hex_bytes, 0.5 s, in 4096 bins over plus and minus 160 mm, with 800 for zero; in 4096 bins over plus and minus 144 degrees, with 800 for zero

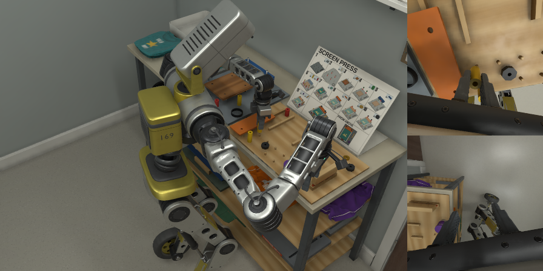R 321 996 911, 0 100 0, -59 0 -80, 60. L 227 1180 1394, 0 100 0, 16 0 -99, 18. Base. Camera 2051, 0 66 75, 100 1 0

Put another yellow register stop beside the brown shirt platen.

80080080080080080074E67233967B801801763E3B800800800
